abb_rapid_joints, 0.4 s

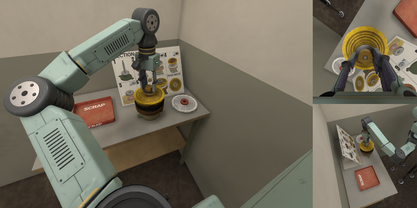R joints -25 109 68 95 68 109 160, 649 -206 1009, 0 0 -100, 84 54 0, 44. Torso joints 579. Camera 230 -37 1314, 66 -32 -68, -44 -90 0
MoveAbsJ [-25.4,108.8,68.0,95.3,67.9,108.9,160.0], vmax, fine, tool0;
g_MoveTo 43.9;
Set_torso [579.4];

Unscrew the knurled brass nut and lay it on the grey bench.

MoveAbsJ [-26.0,109.8,68.9,95.4,67.0,107.8,151.0], vmax, fine, tool0;
g_MoveTo 28.9;
